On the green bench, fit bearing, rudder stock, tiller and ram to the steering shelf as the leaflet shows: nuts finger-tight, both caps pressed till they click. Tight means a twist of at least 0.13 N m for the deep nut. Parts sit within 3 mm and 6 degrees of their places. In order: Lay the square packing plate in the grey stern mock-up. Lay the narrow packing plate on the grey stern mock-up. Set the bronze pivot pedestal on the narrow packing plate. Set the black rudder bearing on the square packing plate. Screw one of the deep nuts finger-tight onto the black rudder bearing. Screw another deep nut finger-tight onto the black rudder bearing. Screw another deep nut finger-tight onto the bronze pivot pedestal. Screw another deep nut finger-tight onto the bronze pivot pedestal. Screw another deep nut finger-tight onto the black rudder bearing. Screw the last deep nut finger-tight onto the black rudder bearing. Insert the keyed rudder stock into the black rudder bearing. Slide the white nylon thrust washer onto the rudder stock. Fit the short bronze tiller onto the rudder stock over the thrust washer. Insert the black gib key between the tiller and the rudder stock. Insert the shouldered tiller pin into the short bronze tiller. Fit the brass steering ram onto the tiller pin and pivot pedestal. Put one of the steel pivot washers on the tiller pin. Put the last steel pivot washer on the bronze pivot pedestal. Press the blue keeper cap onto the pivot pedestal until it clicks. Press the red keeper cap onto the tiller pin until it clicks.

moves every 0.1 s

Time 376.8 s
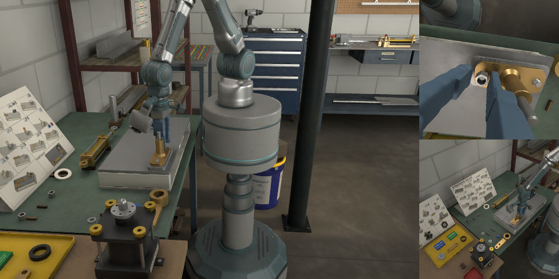C524 R458633522500600500486500401028e494494570

R507498501499447500500
R507499502500447500500
R507500503500448499500
R506501504500448499500
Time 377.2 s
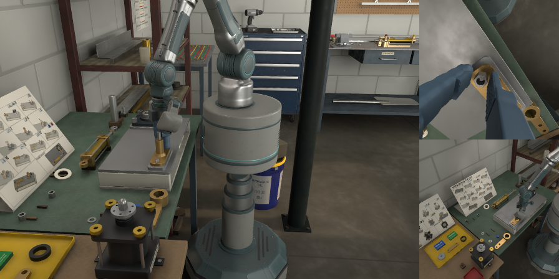C524 R461633522500600500562500421028e495493570

R503500506499448499500
R501499506499451499472
R500499505500470500500
R501499502
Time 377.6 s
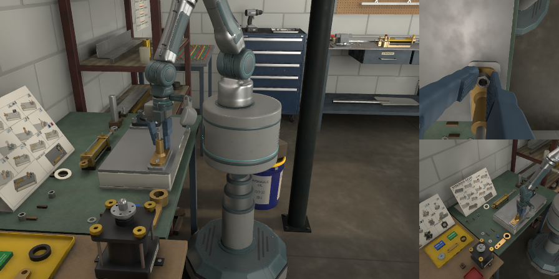C524 R461633524500600500594500467018e495493571

R502499501500499500500
R502499501500504500500
R501499499501522501500
R500499498501542501500
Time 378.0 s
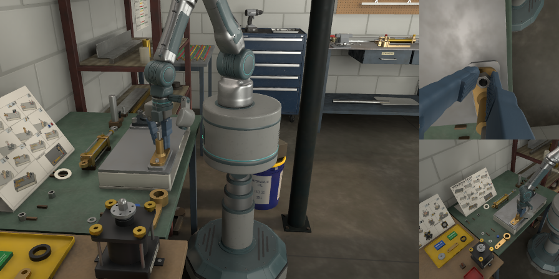C524 R461633524501600500585499447018e495493571

R499499498500552501500
R498499498500553501500
R497499499501553501500
R497499500501554501500
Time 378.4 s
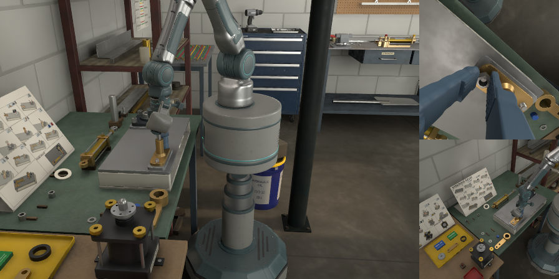C524 R459633523501600499521499402018e494494570

R497499501501553501500
R497499502501552501500
R497499503502552501500
R497499504502552501500
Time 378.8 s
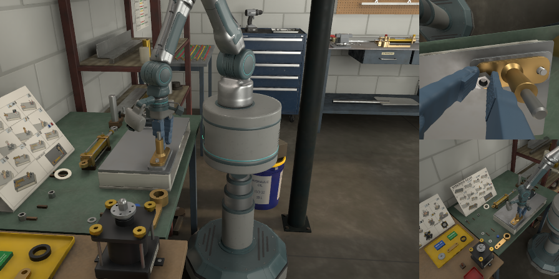C524 R458633523500600499444499417018e493494570

R498499504502552501500
R499499505502552500500
R499499506502553500500
R500499506502553500500
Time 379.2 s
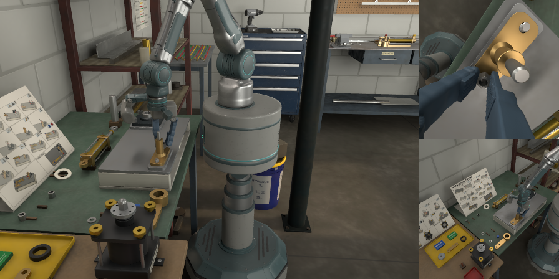C524 R456633524499600499402499482018e493494571

R501499506502552500500
R502499506502548500510
R501499505501530499500
R501499503501511499500
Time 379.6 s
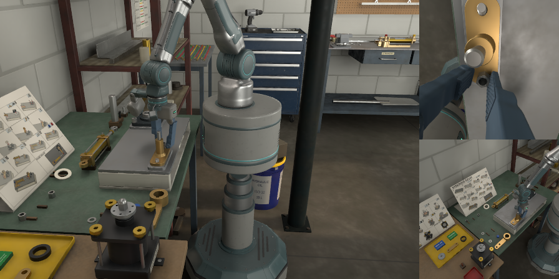C524 R456634526500600499407500538028e493493572

R500498501
R501498500
hold
hold
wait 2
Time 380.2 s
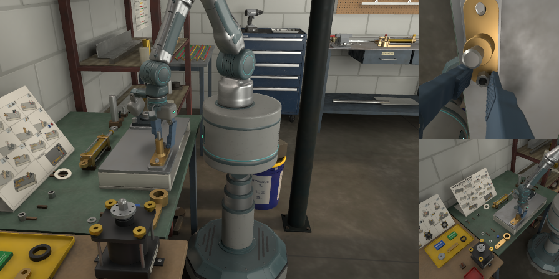C524 R456633526500600500408500538028e493493571

R499499499500478500500
R498499497500456500500
R500497496500448500500
R502496496499448500500
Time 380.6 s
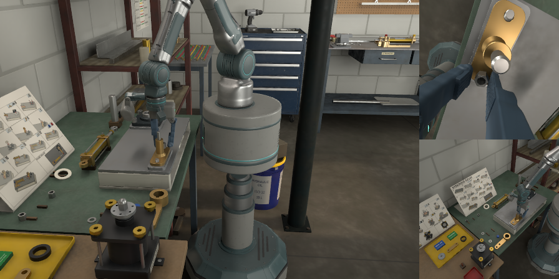C524 R456633525500600501400500497028e493494571

R503496496499448500500
R504498496500448500500
R505499496500447499500
R506499497499447499500
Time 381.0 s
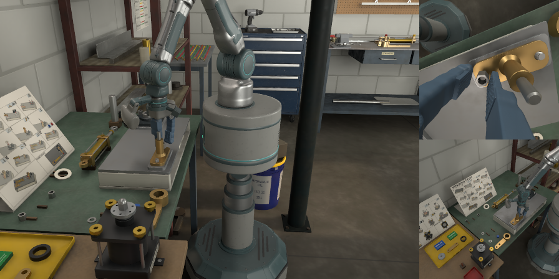C524 R457633522500600500440500420028e493494570

R506498499499448499500
R507498500499449500500
R507499501499448500500
R506499502500448499500
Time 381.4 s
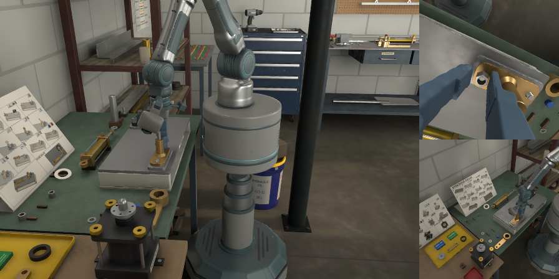C524 R459633522500600499515499401028e495493570

R506500503500448499500
R506502504500448499500
R504501506500448500500
R502500506499452500472
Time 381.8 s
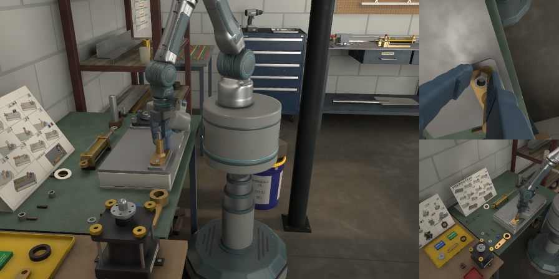C524 R461634523500600500581500442028e495493570

R501499504499470499500
hold
R501498501501499500500
R501498500501504501500
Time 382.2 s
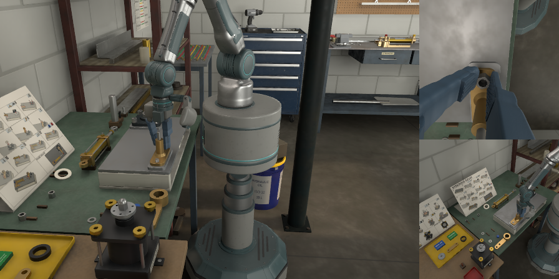C524 R461634524501600499594499465018e495493571

R500498499500522501500
R499498498500542501500
R498498498500551501500
R497498498500552501500
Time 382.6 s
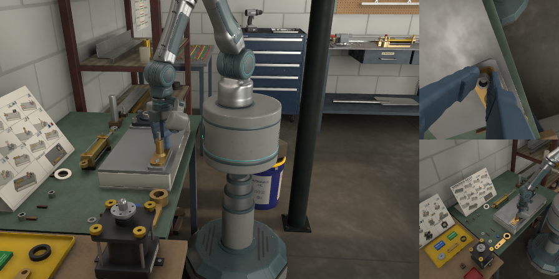C524 R460634523501600499564499423018e495493570

R497498499501552501500
R496498500501552501500
R496498501501552501500
R496498502501552501500
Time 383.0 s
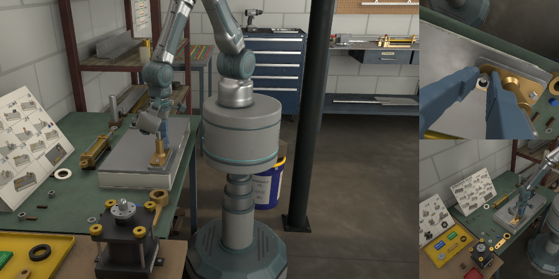C524 R459634522501600499490499401018e494494570

R496498503501552501500
R497498504502552501500
R497498505502552501500
R498498506502552500500
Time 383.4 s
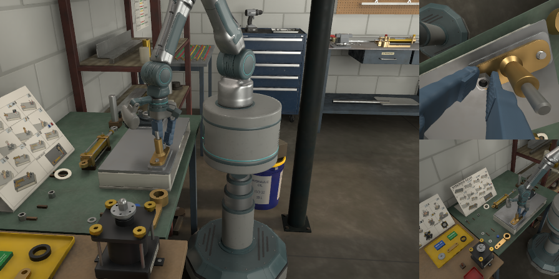C524 R457634523500600498422499437018e493494570

R499498507502552500500
R500498507502552500500
R501498507502552500500
R502498507502548500510
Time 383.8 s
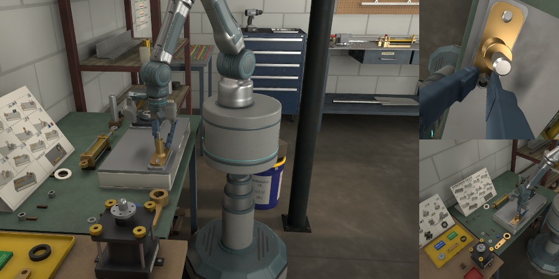C524 R456634525499600499401499512018e493494571

R501498506502530499500
hold
R501498502501501500500
hold
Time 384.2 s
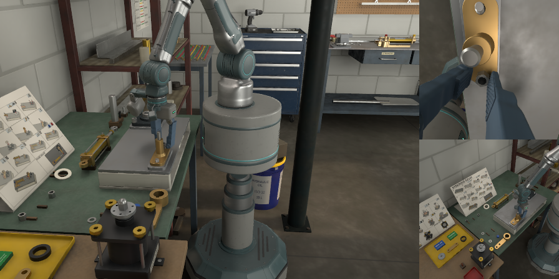C524 R456634526500600500408500538028e493493571

hold
hold
hold
hold
R499499499500478500500
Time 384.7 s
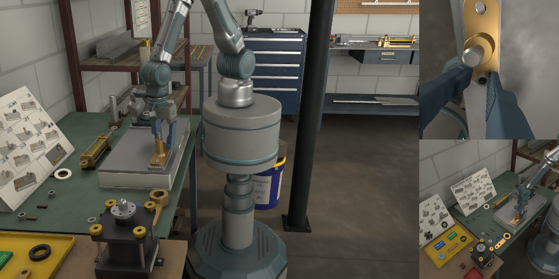C524 R456634526500600501407500538028e493494571

R498499496499455500500
R500497495499447499500
R502495496500447499500
R503496496500447500500
